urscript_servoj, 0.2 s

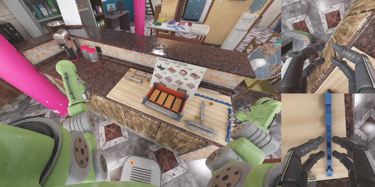R joints 46 38 38 14 146 108 -148, 485 -616 975, 0 0 -100, -40 -92 0, 16, tips 18 -16 147, 18 16 147, -18 16 147, -18 -16 147. L joints 36 -5 91 30 67 -156 -136, 443 462 1112, 1 0 -100, 97 24 1, 13, tips 19 15 146, 18 -15 146, -18 -15 147, -18 15 146. Torso joints 820. Base. Camera 109 12 1661, 62 11 -78, 17 -99 0
servoj([0.8055, 0.6595, 0.6628, 0.2393, 2.5408, 1.8915, -2.5754]) # right
rq_move(223) # right
set_thumb([0.018, -0.016, 0.147]) # right
set_index([0.018, 0.016, 0.147]) # right
set_middle([-0.018, 0.016, 0.147]) # right
set_ring([-0.018, -0.016, 0.147]) # right
servoj([0.6356, -0.0847, 1.5834, 0.5285, 1.1692, -2.7190, -2.3678]) # left
rq_move(228) # left
set_thumb([0.019, 0.015, 0.146]) # left
set_index([0.018, -0.015, 0.146]) # left
set_middle([-0.018, -0.015, 0.147]) # left
set_ring([-0.018, 0.015, 0.146]) # left
set_torso([0.820])
set_base([0.000, 0.000, 0.0000])

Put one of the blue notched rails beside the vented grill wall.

servoj([0.8108, 0.6683, 0.6146, 0.2481, 2.5615, 1.8496, -2.5603]) # right
servoj([0.6347, -0.0845, 1.5834, 0.5282, 1.1689, -2.7190, -2.3672]) # left
rq_move(229) # left
set_index([0.018, -0.014, 0.147]) # left
set_middle([-0.018, -0.014, 0.147]) # left
